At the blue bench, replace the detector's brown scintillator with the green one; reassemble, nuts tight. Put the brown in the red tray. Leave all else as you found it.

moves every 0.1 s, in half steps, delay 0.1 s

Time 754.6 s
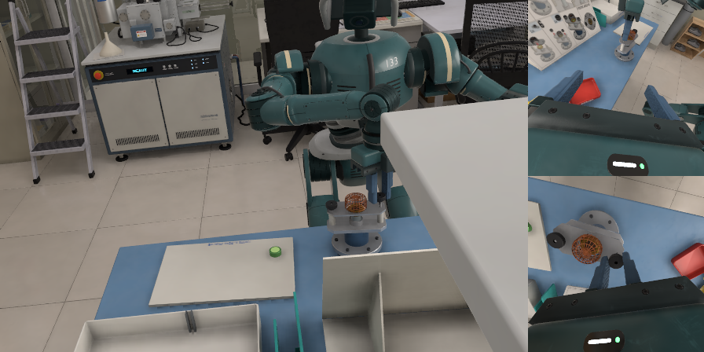C529 R544649486499600500590501543024e487611532 L612629511420547462459504591110e671658581

hold
hold
R489478496500518500500
R476460491500538500500
R460468487500564500500
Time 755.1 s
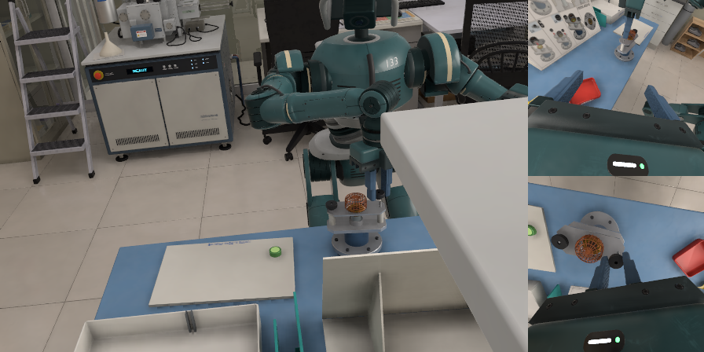C529 R543646486499600500593501536024e487610532 L612629511420547462459504591110e671658581

R447490485502584499500
R442500482500594500500
R442500482500596500500
R442500482501596502500
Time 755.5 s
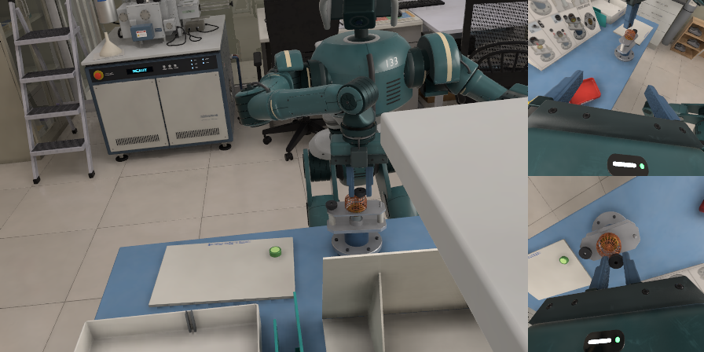C529 R532643483500600500597500476024e481608534 L612629511420547462459504591110e671658581

R440502480500596500500
R440508480500596500500e468496509
R442516482500596500500
R442520482501596502500
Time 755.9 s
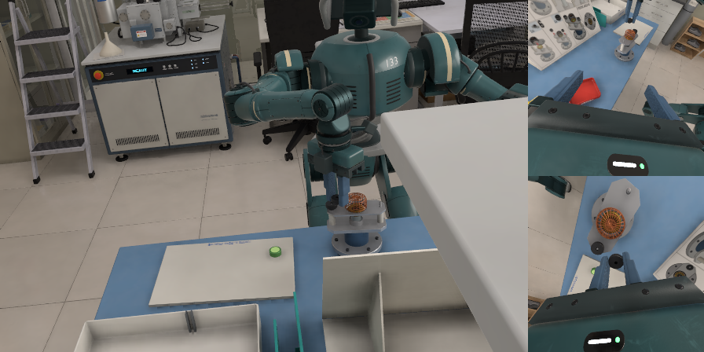C529 R520644479500600500559500419024e474608536 L612629511420547462459504591110e671658581

R442526482501596502500
R443536481500596500500
R442548482500596500500
R442554482500596500500
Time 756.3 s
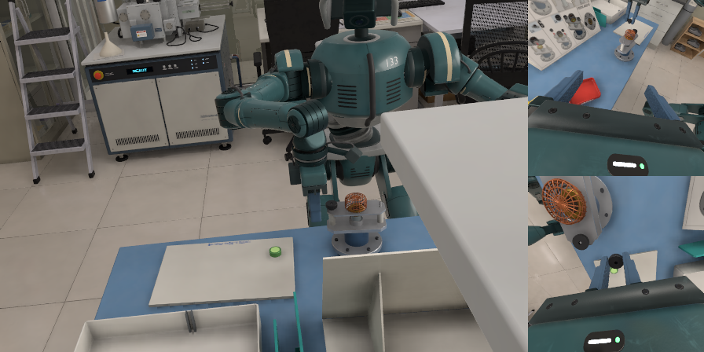C529 R507651475500600500493500400024e469610537 L612629511420547462459504591110e671658581

R442554482500596500500
R442554482500596500500
R443554483501594502500
R453554485501580502500
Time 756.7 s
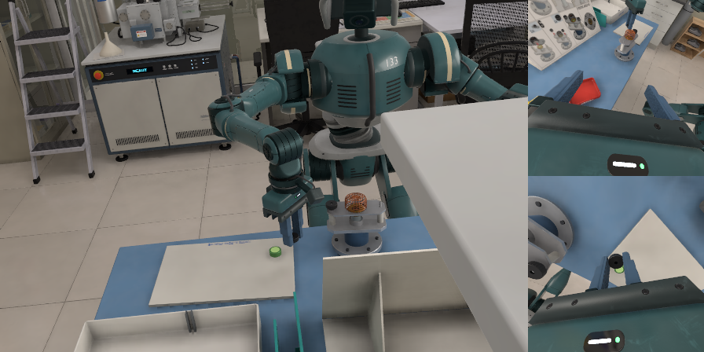C529 R495662471500600500430500428024e463616539 L612629511420547462459504591110e671658581

R464554489500562500500
R479548494500534500500
R492542497500512500500
R502524499
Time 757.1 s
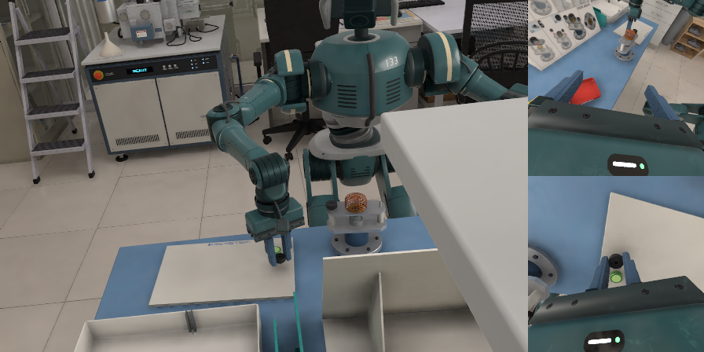C529 R488673469500600500409500458024e462620540 L612629511420547462459504591110e671658581

hold
hold
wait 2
R500500500
R500504500
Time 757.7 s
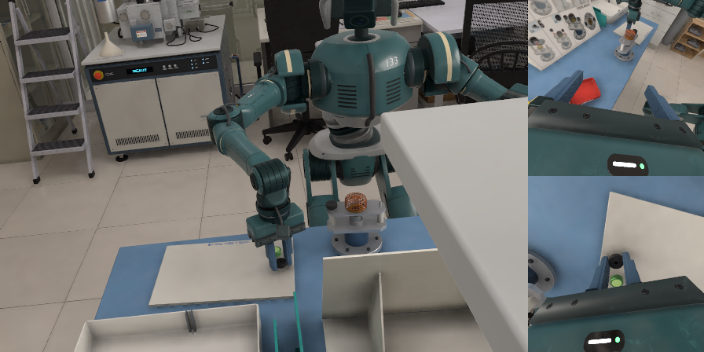C529 R489675469500600500409500458024e462622540 L612629511420547462459504591110e671658581

R500508500
R500510500
R500510500
R500500500
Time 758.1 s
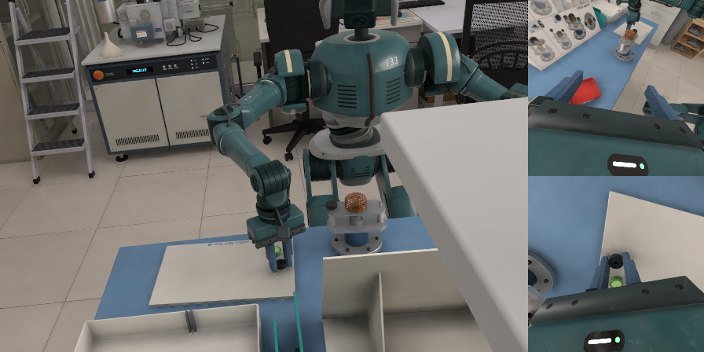C529 R489676469500600500409500458024e462622540 L612629511420547462459504591110e671658581

hold
hold
hold
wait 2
R500500500500500500514
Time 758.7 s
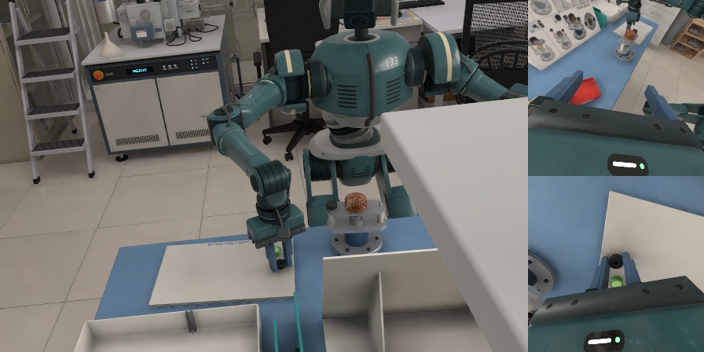C529 R489676469500600500409500458024e462622540 L612629511420547462459504591110e671658581

R500500500500502500511
hold
R500500500500500500500
R500498500500500500500
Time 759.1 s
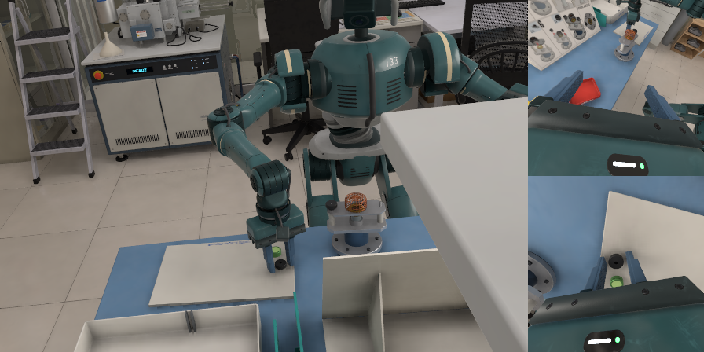C529 R489676469500600500409500459035e462622540 L612629511420547462459504591110e671658581

R505476503500512500500
R514446509500528500500
R529432518500556500500
R541438525503582500500
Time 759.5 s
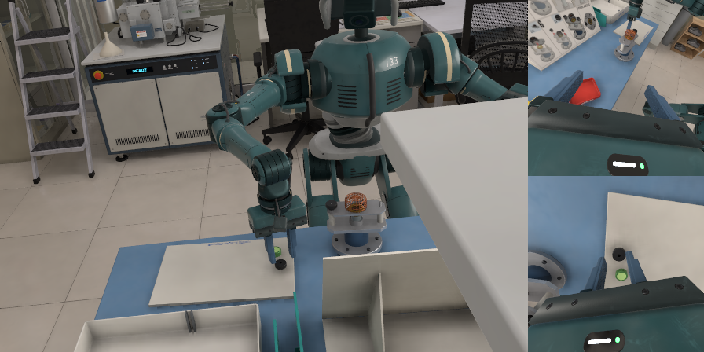C529 R491669471500600500404500472035e461620540 L612629511420547462459504591110e671658581

R549444529503598500500
R552442532503602500500
R552442532501602502500
R552444532501602502500
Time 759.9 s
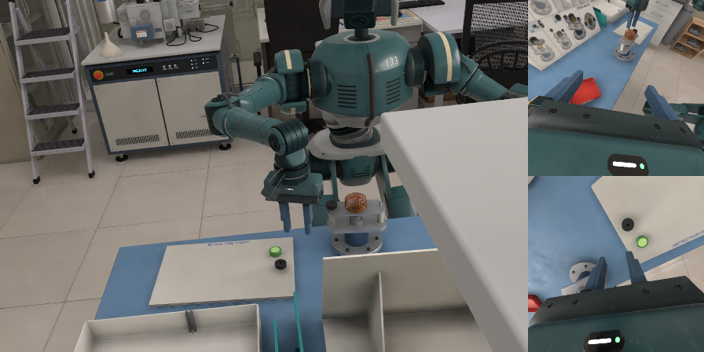C529 R501656477500600500409500541035e461615540 L612629511420547462459504591110e671658581

R552452532503602500500
R549458532503602500500
R548470530503598500500
R546480529501594502500
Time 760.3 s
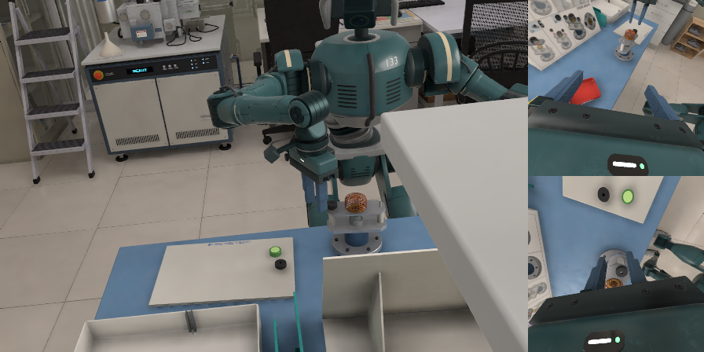C529 R511646483500600500459500591035e464610540 L612629511420547462459504591110e671658581

R537488524501576502500
R526492517502554499500
R514496509502530499500
hold
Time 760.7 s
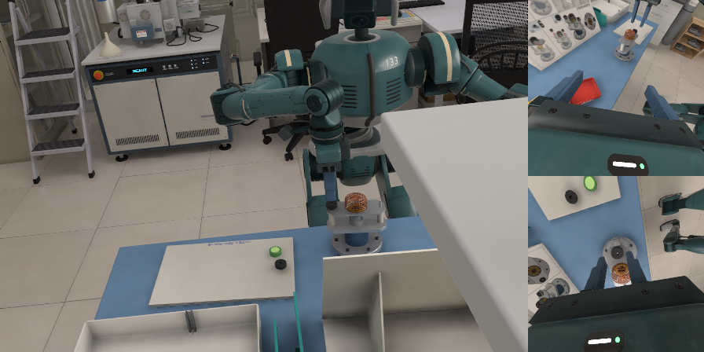C529 R518644488500600500507500600035e466608539 L612629511420547462459504591110e671658581

hold
R499500498500500500500
hold
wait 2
R500512500500508500497
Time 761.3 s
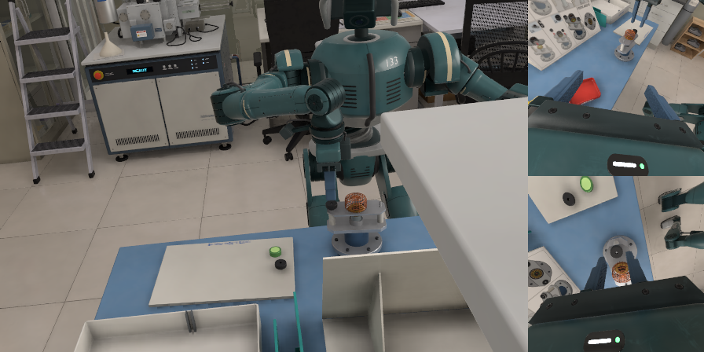C529 R519644488500600500509500600035e466608539 L612629511420547462459504591110e671658581

R500524500500514500500
R498534501500512500500
R498534501500508500500
R500530500
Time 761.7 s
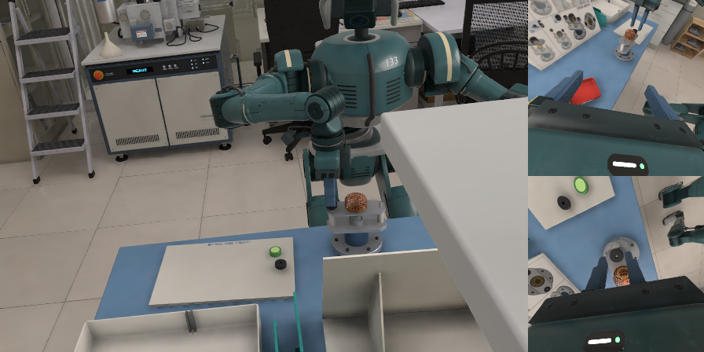C529 R518649488500600500517500599032e465610539 L612629511420547462459504591110e671658581

R500522500
R500512500
hold
R500500500
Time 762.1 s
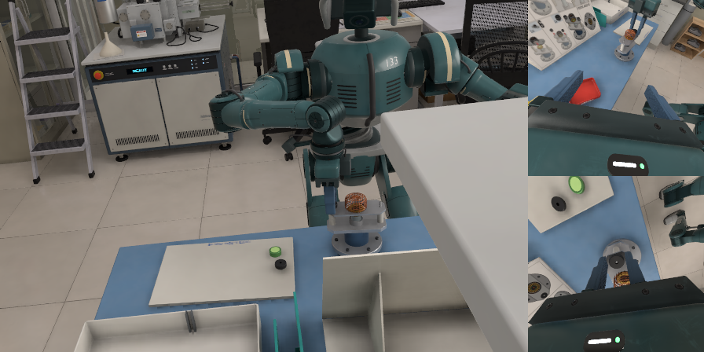C529 R518653488500600500518500598032e465612539 L612629511420547462459504591110e671658581

R500500500500500500488
hold
hold
hold
hold
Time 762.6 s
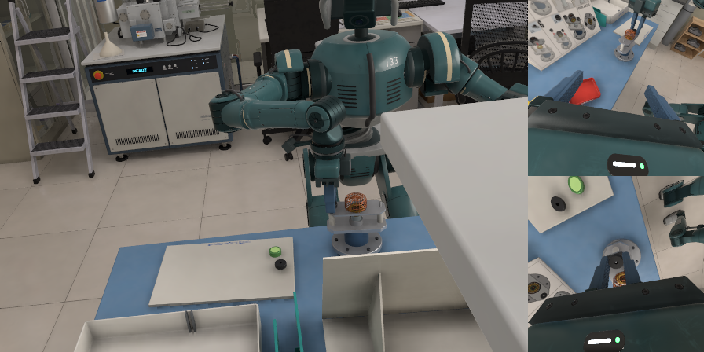C529 R518653488500600500518500598024e465612539 L612629511420547462459504591110e671658581

hold
R499500498498486501492
R499500498497464500500
R500500497499430498500e498496501
R500500497499400498500
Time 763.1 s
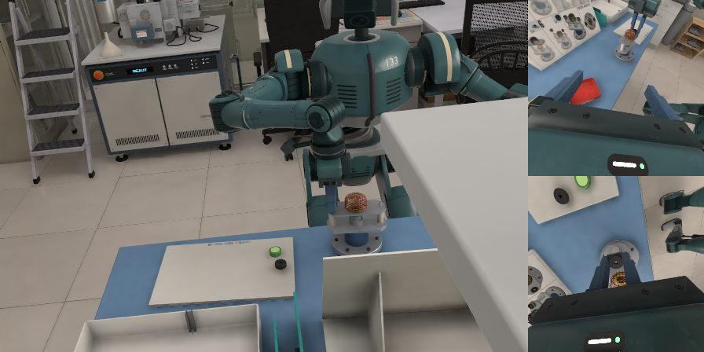C529 R518653488500600500500500600024e465612539 L612629511420547462459504591110e671658581

R499500498497386500500
R499500498497382500500
R500500500499382498500
R500500500499382498500
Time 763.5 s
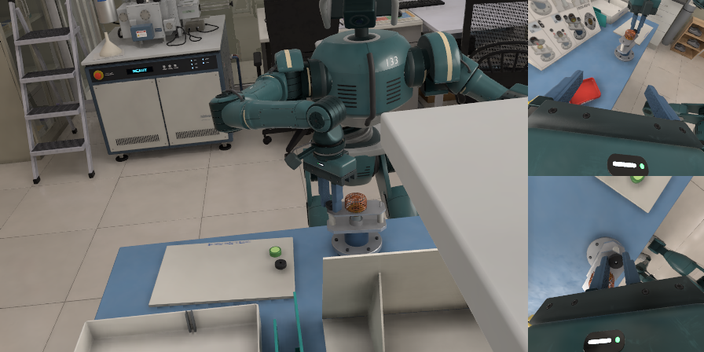C529 R518653488499600500427499569024e465612539 L612629511420547462459504591110e671658581

R500500500497382497500
R500500500497382497500
R499500498499384498500
R499500498499384498500
